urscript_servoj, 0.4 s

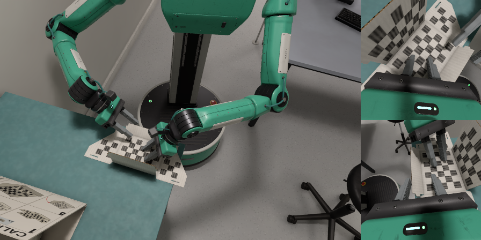R joints -5 50 -6 119 -94 61 -57, 468 -253 43, 30 73 -61, 95 -29 13, 51. L joints 47 3 -64 86 -128 66 -14, 554 -196 17, 12 -60 -79, -98 -19 0, 30. Torso joints 641. Camera 962 -167 879, -53 9 -84, 3 100 9
servoj([-0.0834, 0.8660, -0.1088, 2.0842, -1.6448, 1.0664, -0.9951]) # right
rq_move(138) # right
servoj([0.8127, 0.0608, -1.1146, 1.4932, -2.2328, 1.1545, -0.2449]) # left
rq_move(185) # left
set_torso([0.641])

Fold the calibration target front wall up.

servoj([0.0209, 0.8551, -0.1620, 1.9846, -1.5688, 1.1500, -0.9515]) # right
rq_move(171) # right
servoj([0.8095, 0.0577, -1.1213, 1.4825, -2.2313, 1.1566, -0.2495]) # left
rq_move(184) # left
